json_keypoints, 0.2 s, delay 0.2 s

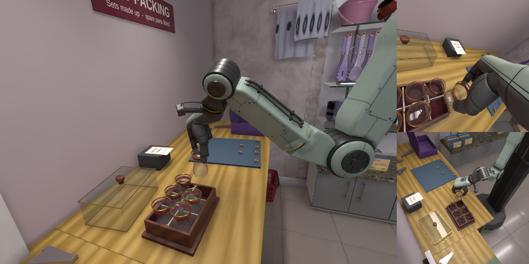R 568 113 183, 0 -1 -100, 75 -66 1, 29, tips 19 22 148, 20 86 150, 8 54 76, -13 52 67. Camera 309 581 441, 45 -83 -33, -88 -46 -6
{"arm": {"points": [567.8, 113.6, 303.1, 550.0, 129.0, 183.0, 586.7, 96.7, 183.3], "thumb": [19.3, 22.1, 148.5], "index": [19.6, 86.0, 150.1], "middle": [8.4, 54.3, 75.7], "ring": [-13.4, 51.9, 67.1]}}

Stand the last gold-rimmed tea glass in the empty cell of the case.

{"arm": {"points": [559.0, 136.7, 304.9, 546.2, 147.7, 184.9, 571.5, 125.6, 184.9], "thumb": [20.1, 33.8, 146.9], "index": [21.6, 74.9, 147.9], "middle": [8.4, 54.4, 75.8], "ring": [-13.3, 51.2, 67.7]}}
